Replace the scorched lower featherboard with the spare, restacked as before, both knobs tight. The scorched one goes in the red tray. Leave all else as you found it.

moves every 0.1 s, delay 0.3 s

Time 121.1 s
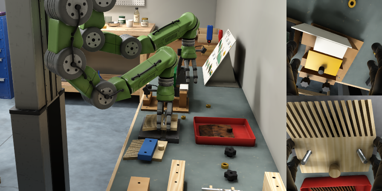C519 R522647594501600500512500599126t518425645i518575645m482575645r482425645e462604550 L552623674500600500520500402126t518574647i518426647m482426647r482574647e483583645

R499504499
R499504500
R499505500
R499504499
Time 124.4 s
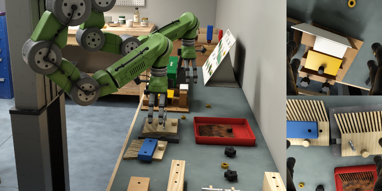C519 R513631569501600501516499599126t518417641i518583641m482582641r482417641e448596538 L551623673500600500520500402126t518574647i518426647m482426647r482574647e483582645

R489518472498502501500
R494520484
R497518493
R499511498
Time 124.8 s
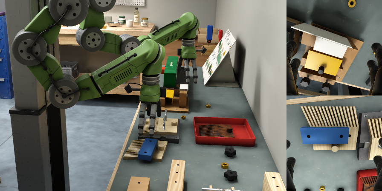C519 R506633550501600501519499598126t518417641i518583641m482582641r482417641e435597533 L552623674500600500520500402126t518574647i518426647m482426647r482574647e483582645

R499505499
R499501500500500499500
R498500500
hold
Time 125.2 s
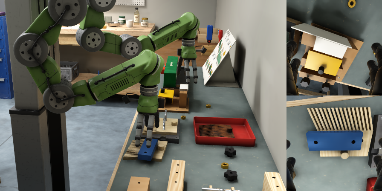C519 R505640545500600500520500598126t518417641i518583641m482582641r482417641e432601533 L552623674500600500520500402126t518574647i518426647m482426647r482574647e483583645

hold
R499507499
R500515499500501500500
R500519500
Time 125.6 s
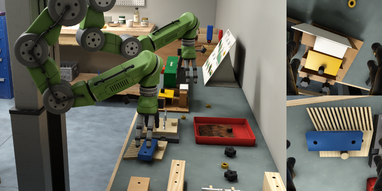C519 R505640546501600500520500598126t518417641i518583641m482582641r482417641e432601533 L551623674500600500520500402126t518574647i518426647m482426647r482574647e483583645

R499519500
R498516500
R499511499
R499506499
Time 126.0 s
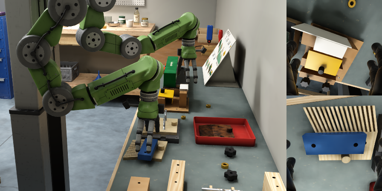C519 R505646545500600500521500598126t518417641i518583641m482582641r482417641e432604533 L552623674500600500520500402126t518574647i518426647m482426647r482574647e483583645

hold
hold
hold
Rt500505503i500495503m500497502r500507504
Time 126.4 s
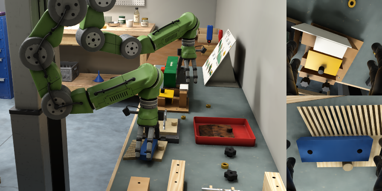C519 R505651545500600500521500598126t518417641i518583641m482582641r482417641e430606533 L552623674500600500520500402126t518574647i518426647m482426647r482574647e483583645

Rt500510506i500489506m500491506r500512506
Rt500511505i500489505m500491505r500513504
Rt500509503i500489504m500489504r500511503
Rt500506500i500492501
Rt500502500i500499501m500499501r500500501
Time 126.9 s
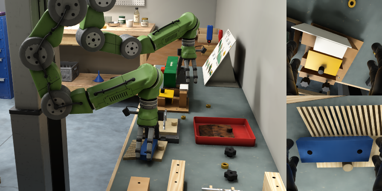C519 R505651545500600500521500598126t518424645i518577645m482578644r482424645e430606533 L552623674500600500520500402126t518574647i518426647m482426647r482574647e483583645

Rt500503501i500481505m500482505r500520504
Rt500516505i500461506m500462506r500540504
Rt500528505i500445502m500446502r500555500
Rt500529505i500449502m500449503r500556501
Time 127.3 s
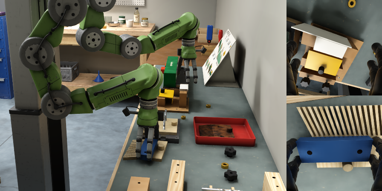C519 R505651545500600500521500598126t518429646i518573646m482573646r482428646e430606533 L552623674500600500520500402126t518574647i518426647m482426647r482574647e483583645

hold
R499499499r500555501
R499494500m500451503r500554501
R499485500i500451502
R499475500
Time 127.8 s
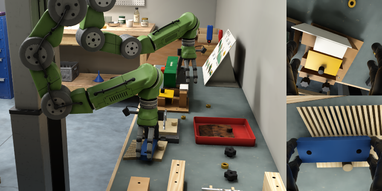C519 R505651545500600500521500598124t518429647i518569647m482569647r482430646e430606533 L552623674500600500520500402126t518574647i518426647m482426647r482574647e483583645

R499469500t500527504i500452502m500453503r500553501
R500467501
R501467504
R504472515500499501500i500453502m500454503r500552501
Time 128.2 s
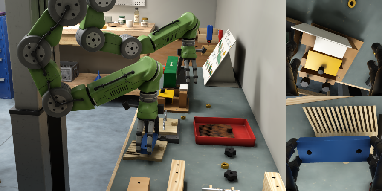C519 R505643545501600500521500598124t518429647i518569647m482569647r482430646e431604533 L552623674500600500520500402126t518574647i518426647m482426647r482574647e483583645

R510478530500498501500t500526505i500454503r500551502
R515485542500497500500m500455504
R517492548501497500500
R517497550501498500500i500455503m500456503r500550502
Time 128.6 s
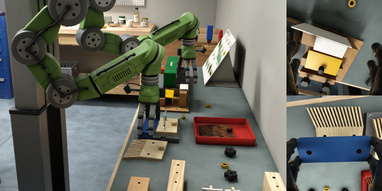C519 R506631550500600500520500598124t518429647i518569647m482569647r482430646e435596533 L551623673500600500520500402126t518574647i518426647m482426647r482574647e483583645

R517498548501498500500
R515498544501498499500
R513499540501498499500
R511501534501498499500
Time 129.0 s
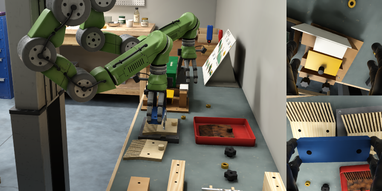C519 R514628571499600499516501599124t518429647i518569647m482569647r482430646e448593538 L552623674500600500520500402126t518574647i518426647m482426647r482574647e483583645

R510503529r500551502
R509505524502499500500
R507507518502499500500
R504508511501499499500
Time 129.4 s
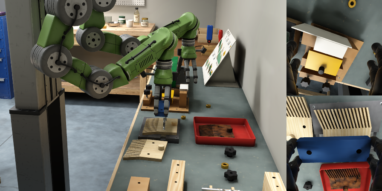C519 R520628587500600499513501599124t518429647i518569647m482569647r482430646e459593546 L552623674500600500520500402126t518574647i518426647m482426647r482574647e483583645

R501508504
R499506500
hold
hold
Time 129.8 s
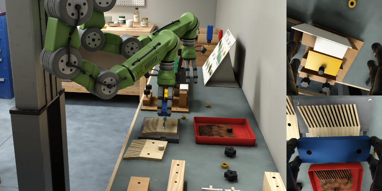C519 R522631595500600499512501599124t518429647i518569647m482569647r482430646e464595551 L552623674500600500520500402126t518574647i518426647m482426647r482574647e483583645

hold
R499500499
R499501498
R499502498
R499503498
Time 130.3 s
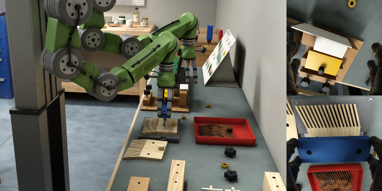C519 R522633595500600500512500599124t518429647i518569647m482569647r482430646e464597551 L552623674500600500520500402126t518574647i518426647m482426647r482574647e483583645

R499504499e500499499
R499504499e500498499
R499504499e499498499 Le501501500
R499506499e500501499
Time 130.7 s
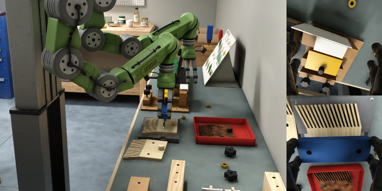C519 R522634594500600500512500599124t518429647i518569647m482569647r482430646e464598551 L552623674500600500520500402126t518574647i518426647m482426647r482574647e483583645

R499506500t500527504i500456503r500552501e500502499
R499505499e500503499
R499504499e500503499
R499504499e500502499
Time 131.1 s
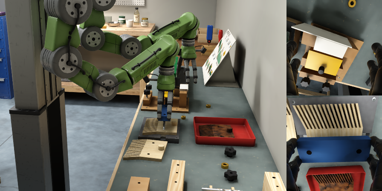C519 R522636594500600500512500599124t518429647i518569647m482569647r482430646e463597551 L552623674500600500520500402126t518574647i518426647m482426647r482574647e483583645

R499505499
R499505499m500457504r500551502
R499505499t500526505i500457504
R499505499m500458504
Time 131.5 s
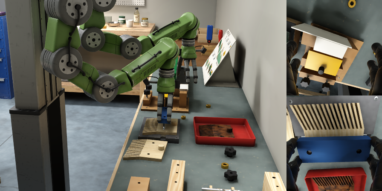C519 R522638594500600500512500599124t518429647i518569647m482569647r482430646e463598550 L552623674500600500520500402126t518574647i518426647m482426647r482574647e483583645

R499505499
R499505499i500456503r500552501
R499505499t500527504i500455503m500456503r500553501
R499504500
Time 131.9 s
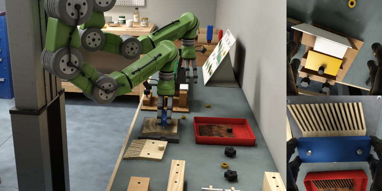C519 R522641594500600500512500599124t518429647i518569647m482570647r482430646e463599550 L552623674500600500520500402126t518574647i518426647m482426647r482574647e483583645

R499505499
R499505499
R499505499
R499505499
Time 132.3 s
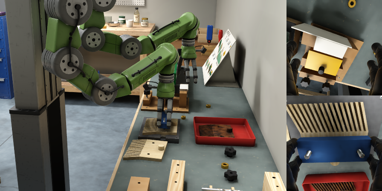C519 R522643594500600500512500599124t518429647i518569647m482570647r482430647e462600550 L552623674500600500520500402126t518574647i518426647m482426647r482574647e483583645

R499503499
R499501499
hold
Ri500456503m500457503
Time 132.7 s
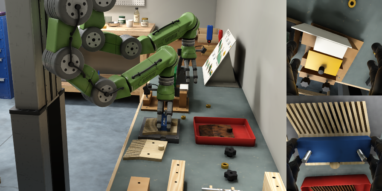C519 R522646594500600500512500599124t518430647i518569647m482570647r482430647e462601550 L552623674500600500520500402126t518574647i518426647m482426647r482574647e483583645

hold
Rt500513503i500478504m500478504r500527504
Rt500499500i500500501m500500501r500500501
Ri500501500m500501500r500499500
Rt500499500i500501500m500501500r500499500
Rt500499500i500501500m500501500r500499500
Rt500498500i500502500m500501500r500498500
Rt500492496i500508496m500508496r500491496
Rt500491495i500509495m500510494r500490495
Rm500508496r500492496
Rm500504498
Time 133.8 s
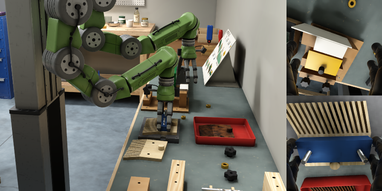C519 R522646594500600500512500599126t518426646i518574646m482574646r482426646e462602549 L552623674500600500520500402126t518574647i518426647m482426647r482574647e483583645

hold
hold
hold
hold
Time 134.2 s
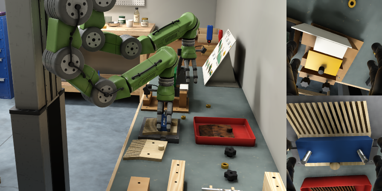C519 R522646594500600500512500599126t518417641i518582642m482583642r482417642e462602549 L552623674500600500520500402126t518574647i518426647m482426647r482574647e483583645

R499495499
R499485499
R499476499
R499471500500499500500
R496472494500492500500
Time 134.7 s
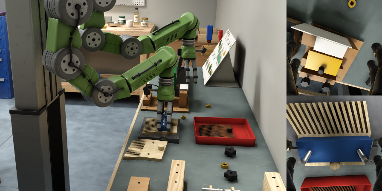C519 R522646594500600500512500599126t518417641i518583642m482583642r482417642e462601549 L552623674500600500520500402126t518574647i518426647m482426647r482574647e483583645

R492477483500481501500
R486485470500469501500
R481491458500460500500
R478496452499456500500
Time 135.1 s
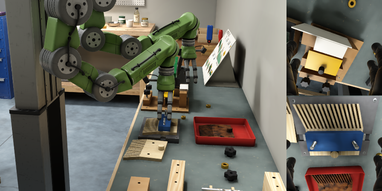C519 R522635593501600500507500600126t518417641i518583641m482583642r482417642e463596550 L552623674500600500520500402126t518574647i518426647m482426647r482574647e483583645

R477499450499454500500
R477502451499454500500
R478505452499455500500
R481510458499459500500
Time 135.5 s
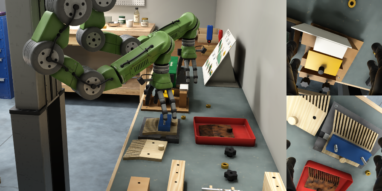C519 R515630577500600501455499589126t518417641i518583641m482583642r482417642e451592540 L552623674500600500520500402126t518574647i518426647m482426647r482574647e483583645

R485516468499465500500
R490523480499475500500e484508497 Le500499500
R495527491499488500500
R498525498
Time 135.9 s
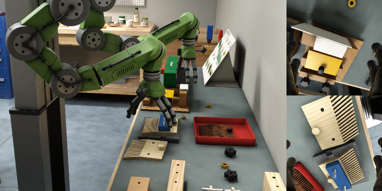C519 R507631560500600501413500549126t518417641i518583641m482583642r482417642e436588533 L551623673500600500520500402126t518574647i518426647m482426647r482574647e483583645

R499518499
R499512500
hold
hold
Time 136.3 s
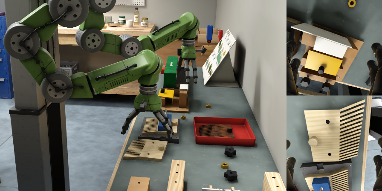C519 R504642552500600500402500521126t518417641i518583641m482583642r482417642e431592532 L552623674500600500520500402126t518574647i518426647m482426647r482574647e483583645

hold
R498507499
R498515499
R499519500
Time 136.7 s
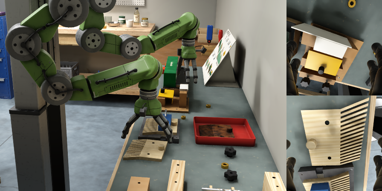C519 R504645553500600500402500521126t518417641i518583641m482583642r482417642e431593532 L552623674500600500520500402126t518574647i518426647m482426647r482574647e483583645

R499519500
R499516499
R498512500
R498506500
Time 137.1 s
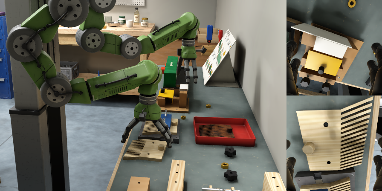C519 R504651553500600500402500521126t518417641i518583641m482583642r482417642e430595532 L552623674500600500520500402126t518574647i518426647m482426647r482574647e483583645

hold
hold
Rt500504502i500498501m500496502r500504502
Rt500509505i500492505m500491505r500510505
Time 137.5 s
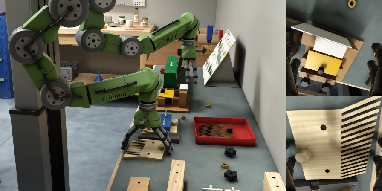C519 R504656553500600500402500521126t518417641i518583641m482583642r482417642e430597531 L552623674500600500520500402126t518574647i518426647m482426647r482574647e483583645

Rt500512505i500489505m500487505r500513505
Ri500489504m500488503r500512503
Rt500506501i500490502m500492501r500508501
Rt500497499i500496501m500498501r500502501
Rt500504501i500482505m500480505r500520505
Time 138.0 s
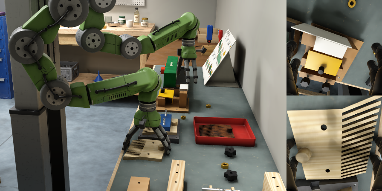C519 R504656553500600500402500521126t518425645i518577645m482575646r482425645e430597531 L552623674500600500520500402126t518574647i518426647m482426647r482574647e483583645

Rt500518505i500463506m500461506r500540506
Rt500529505i500447502m500446502r500555502
Ri500449502m500449501r500555502
R499499499i500450502m500450501
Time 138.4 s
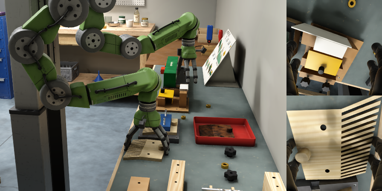C519 R504656553500600500402500521126t518427646i518570646m482570646r482428646e430597531 L552623674500600500520500402126t518574647i518426647m482426647r482574647e483583645

R499494499t500527505i500451502r500553502
R499488500t500526505i500452502m500452502
R500484500t500525505i500454502m500453502r500551503
R499484499
R499486500i500455502m500455502r500550503
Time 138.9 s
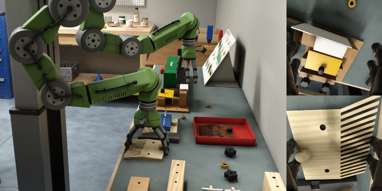C519 R504655552500600500402500521124t518428646i518568647m482568647r482429646e430597531 L552623674500600500520500402126t518574647i518426647m482426647r482574647e483583645

R499490500t500524505i500456503
R499495500
R499498499
Ri500457503m500456503
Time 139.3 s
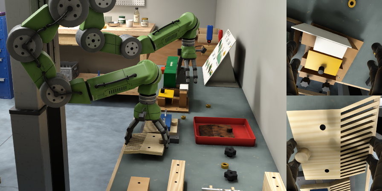C519 R504649553500600500402500521124t518428646i518568647m482568647r482429646e430595532 L552623674500600500520500402126t518574647i518426647m482426647r482574647e483583645

hold
R499498500
R499490500
R499480500
